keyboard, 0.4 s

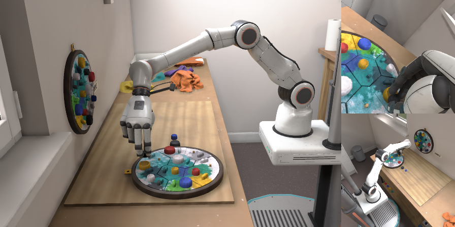R -115 589 1124, -2 100 -4, -10 -4 -99, 14, tips 22 49 177, 34 83 178, 8 86 178, -14 60 80, -31 60 72. Base. Camera 679, -2 37 93, 100 4 0

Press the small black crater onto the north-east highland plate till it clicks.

> d40 f11 w19 q3 x14
